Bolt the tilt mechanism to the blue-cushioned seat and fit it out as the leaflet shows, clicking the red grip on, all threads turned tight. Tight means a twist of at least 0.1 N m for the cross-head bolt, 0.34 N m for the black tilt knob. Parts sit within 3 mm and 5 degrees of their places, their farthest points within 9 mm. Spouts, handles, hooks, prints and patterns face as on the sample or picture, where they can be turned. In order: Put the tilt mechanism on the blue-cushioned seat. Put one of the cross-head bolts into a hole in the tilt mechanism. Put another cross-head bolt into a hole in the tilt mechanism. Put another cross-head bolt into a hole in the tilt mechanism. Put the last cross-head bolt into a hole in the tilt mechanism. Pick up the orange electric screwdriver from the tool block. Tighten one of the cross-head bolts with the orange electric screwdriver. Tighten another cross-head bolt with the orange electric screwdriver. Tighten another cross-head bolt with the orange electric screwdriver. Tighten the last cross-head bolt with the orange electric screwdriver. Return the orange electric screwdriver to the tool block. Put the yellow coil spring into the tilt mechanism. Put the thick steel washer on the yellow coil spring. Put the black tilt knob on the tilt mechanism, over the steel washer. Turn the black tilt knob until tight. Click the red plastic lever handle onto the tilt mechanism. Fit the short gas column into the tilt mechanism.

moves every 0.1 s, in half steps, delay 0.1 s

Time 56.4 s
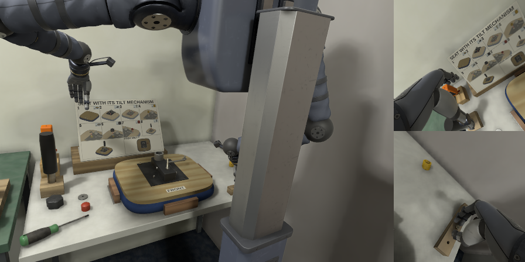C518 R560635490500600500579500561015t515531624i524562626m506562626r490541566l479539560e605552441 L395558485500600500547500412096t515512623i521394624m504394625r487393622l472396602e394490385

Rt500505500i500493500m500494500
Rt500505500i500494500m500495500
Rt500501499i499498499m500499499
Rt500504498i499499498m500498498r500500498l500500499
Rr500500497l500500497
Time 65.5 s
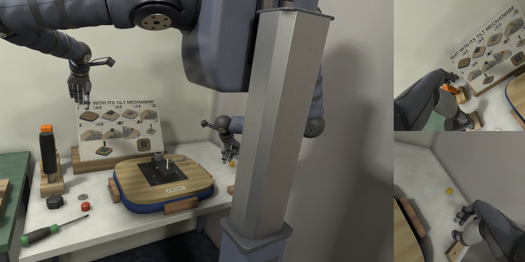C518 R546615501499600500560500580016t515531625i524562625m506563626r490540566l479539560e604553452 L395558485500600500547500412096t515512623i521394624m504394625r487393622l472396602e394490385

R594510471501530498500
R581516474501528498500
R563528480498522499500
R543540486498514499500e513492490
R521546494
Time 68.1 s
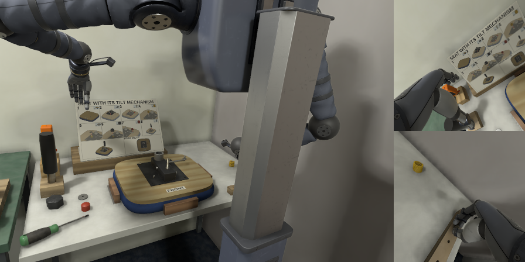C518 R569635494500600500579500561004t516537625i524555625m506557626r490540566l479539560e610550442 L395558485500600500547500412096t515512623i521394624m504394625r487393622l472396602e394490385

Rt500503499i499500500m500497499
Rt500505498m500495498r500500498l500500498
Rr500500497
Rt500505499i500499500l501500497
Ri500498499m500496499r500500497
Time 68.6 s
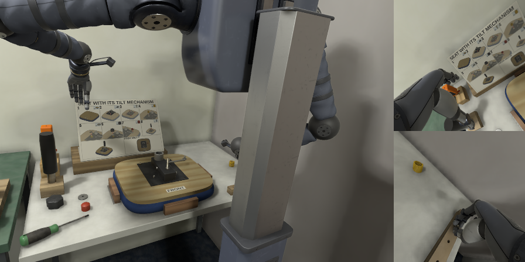C518 R569635494500600500579500561003t516538624i523555626m506557625r490540564l478539558e610550442 L395558485500600500547500412096t515512623i521394624m504394625r487393622l472396602e394490385

Rl501501498
Rr500501498l500501498
R500498500
R500490500
R498480499
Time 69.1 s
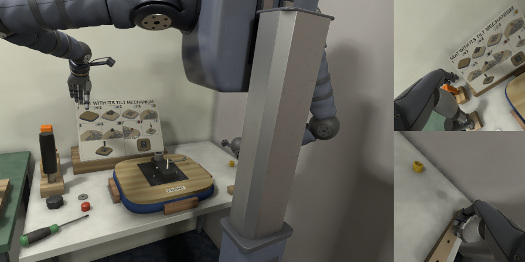C518 R569635494500600500579500561003t516538625i524554625m507557626r490541561l479540555e610550442 L395558485500600500547500412096t515512623i521394624m504394625r487393622l472396602e394490385

R491460492500496500500e517492501
R480444483500490500500
R463442469500484500500
R446452452500478500500
R430468444500472500500
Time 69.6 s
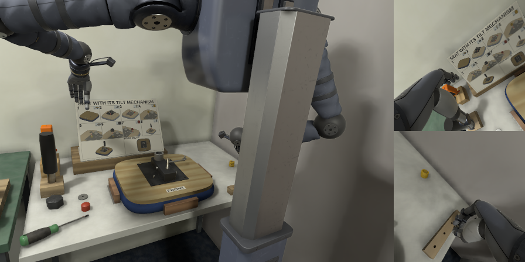C518 R563622489500600500573500568002t516538625i524554625m507557626r490541561l479540555e614548440 L395558485500600500547500412096t515512623i521394624m504394625r487393622l472396602e394490385

R420484443500466500500e475512492
R413492446500464500500e467514499
R412494450500464500500e460516498
R411494454500466500500e456518497
R410492459500466500500e453518500
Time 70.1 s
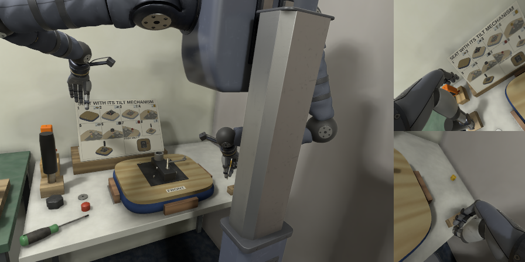C518 R540618474501600500548500588002t516538625i524554625m507557626r490541561l479540555e606551438 L395558485500600500547500412096t515512623i521394624m504394625r487393622l472396602e394490385

R407492464499464502500e451518506
R406492469499464502500e448516509
R405494476500466500500e443514510
R404494480500466500500e440512513
R403492485499464502500e439512517
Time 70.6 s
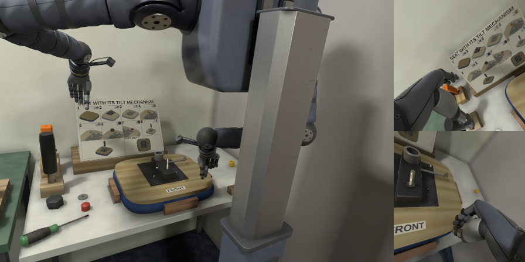C518 R513616465501600500516500599002t516538625i524554625m507557626r490541561l479540555e591556439 L395558485500600500547500412096t515512623i521394624m504394625r487393622l472396602e394490385

R400492489499464502500e437508520
R399492494499466502500e432506522
R399492499499466502500e431502526
R400492505499466502500
R401494509502466501500e431492542
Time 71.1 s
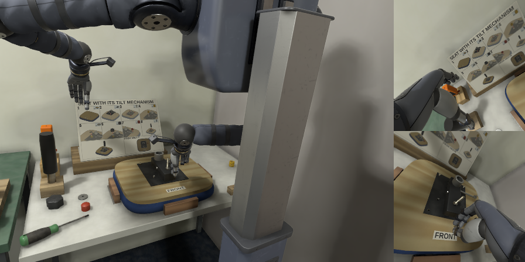C518 R483614464501600500479500598002t516538625i524554625m507557626r490541561l479540555e568558446 L395558485500600500547500412096t515512623i521394624m504394625r487393622l472396602e394490385

R416500511502472501500e436488558
R436510512499478502500e445484563
R458524510499486502500e461486550
R479534506499492502500e473488532
R493528502e485492521
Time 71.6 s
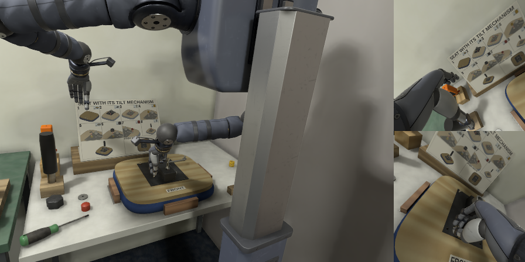C518 R467618466500600500462500593002t516538625i524554625m507557626r490541561l479540555e556555458 L395558485500600500547500412096t515512623i521394624m504394625r487393622l472396602e394490385

R500518500e491496514
R503508500500500500500
hold
R500500500
R500500500
R500500500
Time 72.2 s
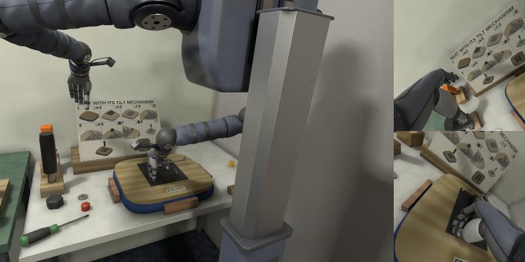C518 R467621466500600500461500592002t516538625i524554625m507557626r490541561l479540555e553554461 L395558485500600500547500412096t515512623i521394624m504394625r487393622l472396602e394490385

R500508500
R500514500e491496508
R501516498e490494512
R500512500e491494511
R500510500e491496511
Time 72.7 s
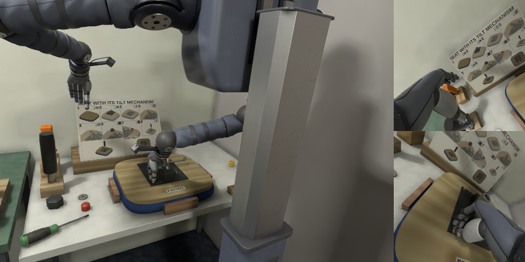C518 R467624466500600500461500592002t516538625i524554625m507557626r490541561l479540555e552553463 L395558485500600500547500412096t515512623i521394624m504394625r487393622l472396602e394490385

R500510500e492496509
Re495498506
hold
hold
hold
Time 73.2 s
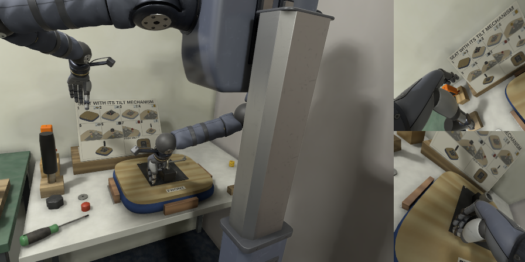C518 R466626466500600500461500592002t516538624i524554625m507557626r490541561l479540555e551552465 L395558485500600500547500412096t515512623i521394624m504394625r487393622l472396602e394490385

hold
R500502500
hold
R500502500
R500502500
hold
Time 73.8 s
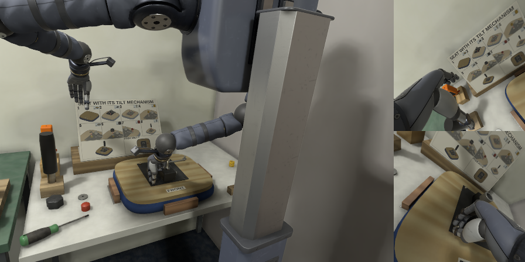C518 R466626466500600500461500592002t516538625i524554625m507557626r490541561l479540555e550552464 L395558485500600500547500412096t515512623i521394624m504394625r487393622l472396602e394490385

Rt499504499i500499500m499496498
hold
hold
R502502501
R502504501
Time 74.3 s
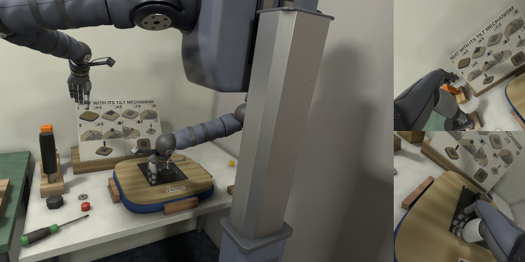C518 R466626466500600500461500592002t516538625i524554625m506556626r490541561l479540555e550552464 L395558485500600500547500412096t515512623i521394624m504394625r487393622l472396602e394490385

R502506501
R502506501
hold
R502502501t499505498m500499499
hold
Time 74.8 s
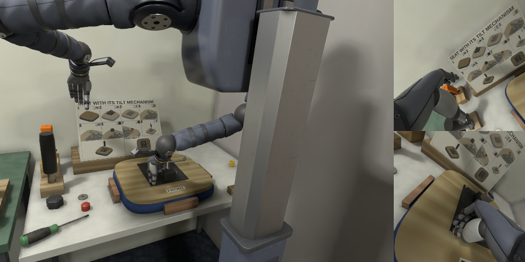C518 R467627466500600500461500592002t515537625i524554625m506555625r490541561l479540555e550552464 L395558485500600500547500412096t515512623i521394624m504394625r487393622l472396602e394490385

hold
Rt500502499i500500499m500499500
Rt500500501i500499500
Rt500498500i500502500m500501500
Rt500497500i500503500m500503500
Rt500496500i500505500m500505500
Rt500495500i500508500m500506500r500500501l500500501
Rt500497500i500508501r500500502l500500502
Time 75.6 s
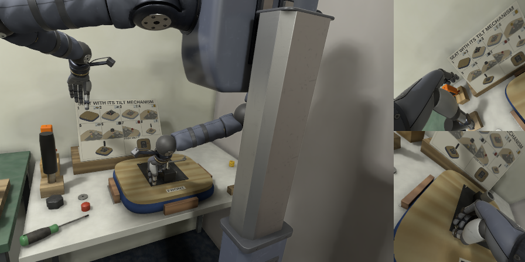C518 R467628466500600500461500592009t515533625i524557625m506558625r490541561l479540555e550552464 L395558485500600500547500412096t515512623i521394624m504394625r487393622l472396602e394490385

Ri500507501l500499503
Ri500505501m500502501r500500502
Rr500500502l501499502
R500496500i500503500r500500502
R500486500i500502500
R500470500i500498500r500499501
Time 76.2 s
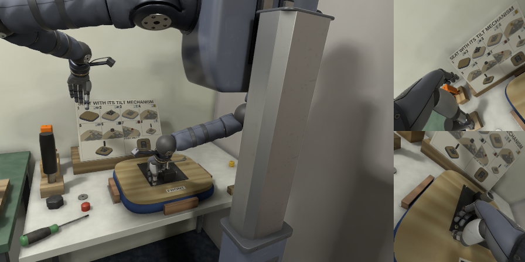C518 R467627466500600500461500592018t515531625i524565626m506563626r490541565l479539559e551552464 L395558485500600500547500412096t515512623i521394624m504394625r487393622l472396602e394490385

R500450500i500497500m501500500r500499501
R500438500e507494526
R500436500e501492530
R502446501e502494520
R500466500e501498508
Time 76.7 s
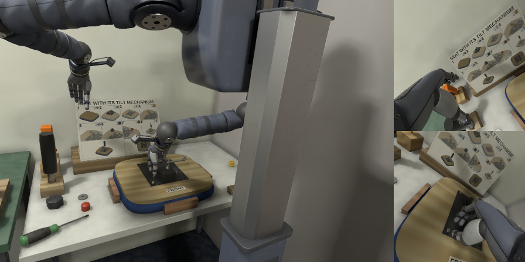C518 R467614466500600500461500592017t515531625i524563625m507563626r490540566l479539559e552552469 L395558485500600500547500412096t515512623i521394624m504394625r487393622l472396602e394490385

R500482500e499498504
hold
R500498500
hold
hold
B496500500
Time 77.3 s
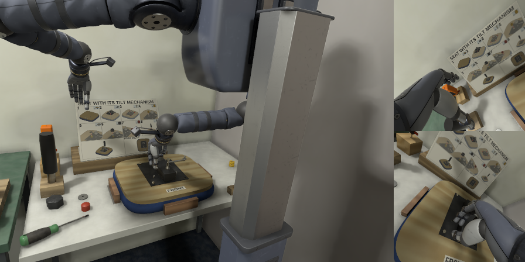C518 R467609466500600500461500592017t515531625i524563625m507563626r490540566l479539559e553551470 L395558485500600500547500412096t515512623i521394624m504394625r487393622l472396602e394490385

B484500499
B468500499
B456500499
B451500500
B452500500
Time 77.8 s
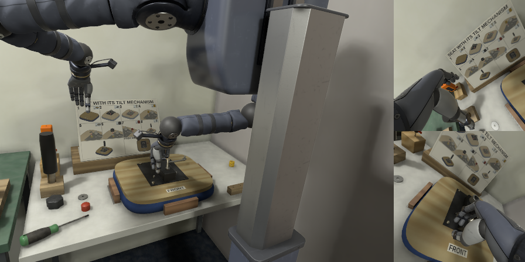C518 R472609457500600499462501592017t515531625i524563625m507563626r490540566l479539559e559551460 L400559476501600499547499412096t515512623i521394624m504394625r487393622l472396602e400490375

B461500500
B475500500
hold
hold
hold
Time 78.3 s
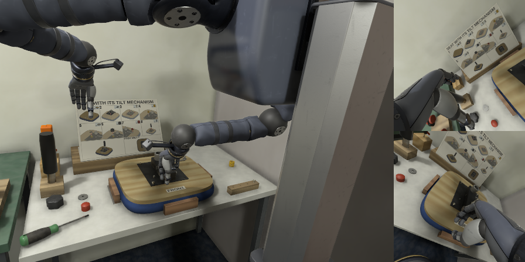C518 R481608439500600500461499592017t515531625i524563625m507563626r490540566l479539559e567551444 L409557458500600500547500412096t515512623i521394624m504394625r487393622l472396602e408490359

hold
hold
hold
hold
hold
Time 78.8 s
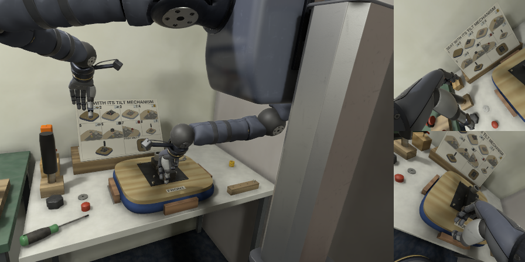C518 R481608440500600500461500592017t515531625i524563625m507563626r490540566l479539559e567551445 L409558459500600500547500412096t515512623i521394624m504394625r487393622l472396602e408490360

hold
hold
R504500501497502500500
R508502506493506502500e514506493
R511504515492510504500e521510487
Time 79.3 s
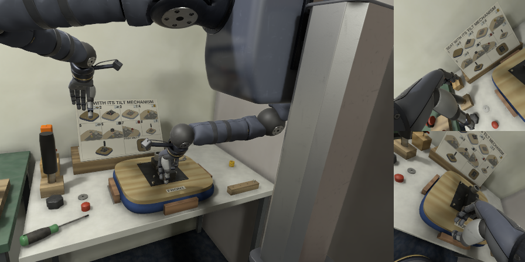C518 R481609441500600499462501593017t515531625i524563625m507563626r490540566l479539559e567551445 L409558459500600500547500412096t515512623i521394624m504394625r487393622l472396602e408490360

R516506521489512504500e527512483
R524508530486516504500e535514480
R533512538486520504500e542514475
R544516547488522505500e547514471
R556518557488524505500e552514468
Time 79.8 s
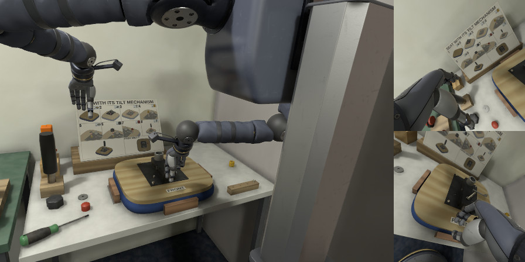C518 R486611447496599488475511596017t515531625i524563625m507563626r490540566l479539559e575554440 L409558459500600500547500412096t515512623i521394624m504394625r487393622l472396602e408490360

R573522568490528502500e558512465
R590526577493530502500e562510463
R604528581496530502500e566506461
R621526582500530500500e566502461
R635522581504530495500e566498461
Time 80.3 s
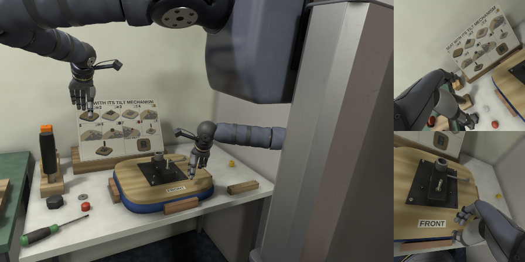C518 R508617466488598481500519598017t515531625i524563625m507563626r490540566l479539559e592557430 L409558459500600500547500412096t515512623i521394624m504394625r487393622l472396602e408490360

R644518578506528492500e563494461
R646512572509524492500e561490465
R647506564510522491500e557488466
R643498556512520489500e551488470
R629492548510516488500e546486473
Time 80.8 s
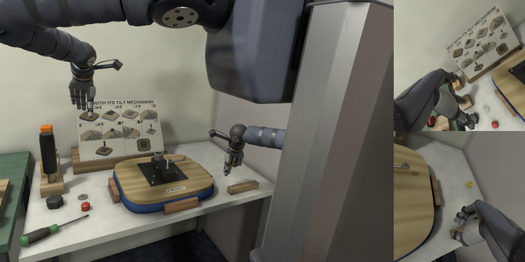C518 R547621487490599490525512596017t515531625i524563625m507563626r490540566l479539559e610555420 L409558459500600500547500412096t515512623i521394624m504394625r487393622l472396602e408490360

R614488538509514489500e538486479
R594488528508512491500e531488481
R571490520508508491500e521492487
R545492514505504494500e513494490
R522494508503502497500
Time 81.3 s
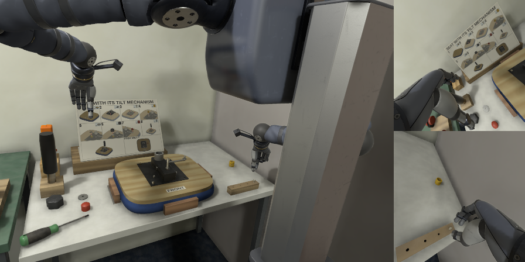C518 R577618497499600499538502593017t515531625i524563625m507563626r490540566l479539559e620552414 L409558459500600500547500412096t515512623i521394624m504394625r487393622l472396602e408490360

hold
hold
hold
R500510500
R498522499
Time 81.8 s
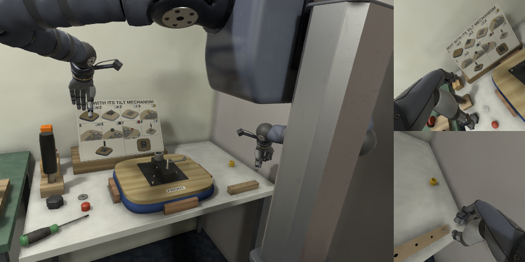C518 R580618498500600500538500592017t515531625i524563625m507563626r490540566l479539559e621551414 L409558459500600500547500412096t515512623i521394624m504394625r487393622l472396602e408490360

R498536499
R497544500
R497536500
R498522499
hold
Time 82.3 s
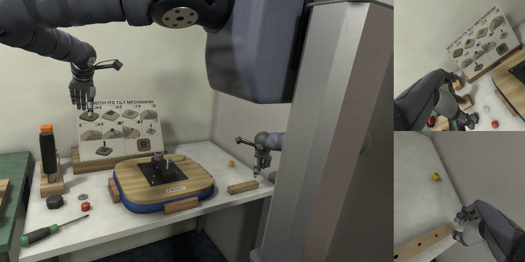C518 R579627498500600500538500592017t515531625i524563625m507563626r490540566l479539559e617553415 L409558459500600500547500412096t515512623i521394624m504394625r487393622l472396602e408490360

hold
R500500500
hold
R499502502
R497510500
R494518501
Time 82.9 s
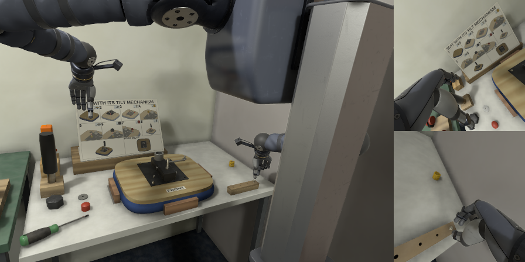C518 R579628498500600500538500592017t515531625i524563625m507563626r490540566l479539559e617553415 L409558459500600500547500412096t515512623i521394624m504394625r487393622l472396602e408490360

R494524501
R497524500
R500522500
R500518500
R500510500
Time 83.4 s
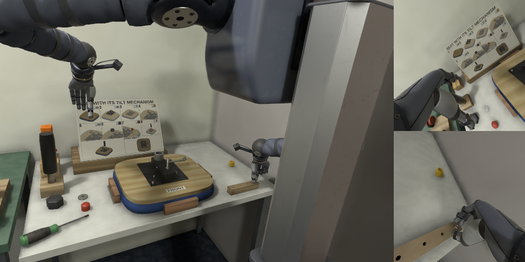C518 R578635498500600500538500592017t515531625i524563625m507563626r490540566l479539559e614554416 L409558459500600500547500412096t515512623i521394624m504394625r487393622l472396602e408490360

hold
hold
Rt500505500i500496500m500495500
Rt500506500i500495500m500494500
Rt500506500i500494500m500494500
Rt500506500i500494500m500494500
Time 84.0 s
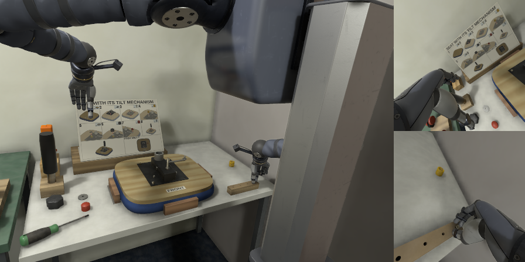C518 R578635498500600500538500592008t515535625i524559626m507558626r490540566l479539559e613554416 L409558459500600500547500412096t515512623i521394624m504394625r487393622l472396602e408490360

Rt500506500i500494500m500496500
Rt500501499i500494499m500499499
Rt500505498i499498499m499497498
Rt500507497m499496498r500501498l500501498
Rr500500497
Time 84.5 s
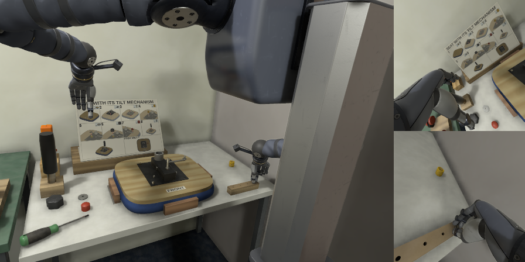C518 R578635498500600500538500592003t515537625i524554626m506556626r490540566l479539559e613554416 L409558459500600500547500412096t515512623i521394624m504394625r487393622l472396602e408490360

Ri500498499l500500498
Rt500505499r500500497l500500498
hold
hold
R500490500
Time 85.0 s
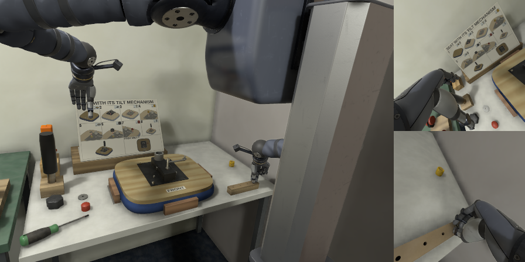C518 R578635498500600500538500592002t515538625i524556626m506554625r490540562l479540556e613554416 L409558459500600500547500412096t515512623i521394624m504394625r487393622l472396602e408490360

R497478500
R488464498i499496499r500501499l500501499e513496497
R475452495500498500500
R455458491500494500500
R431472487500492500500
